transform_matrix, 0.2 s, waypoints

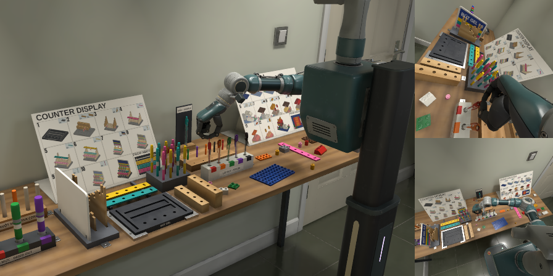R 497 123 151, -4 0 -100, 41 91 -1, 0, tips 17 39 106, 19 51 108, 6 44 70, -10 41 62, -21 40 56. Base. Camera -709 1152 785, 71 -60 -37, -64 -77 4
matrix: -0.909 0.415 -0.044 0.497 0.415 0.910 0.005 0.123 0.042 -0.014 -0.999 0.151; gripper: 0.000; thumb: 0.017 0.039 0.106; index: 0.019 0.051 0.108; middle: 0.006 0.044 0.070; ring: -0.010 0.041 0.062; little: -0.021 0.040 0.056
base: 0.000 0.000 0.000

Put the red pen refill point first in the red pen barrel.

matrix: -0.909 0.415 -0.031 0.497 0.415 0.910 0.006 0.122 0.031 -0.007 -0.999 0.148; thumb: 0.018 0.040 0.106; index: 0.019 0.050 0.107; middle: 0.006 0.044 0.071; little: -0.021 0.040 0.057
base: 0.000 -0.001 0.000
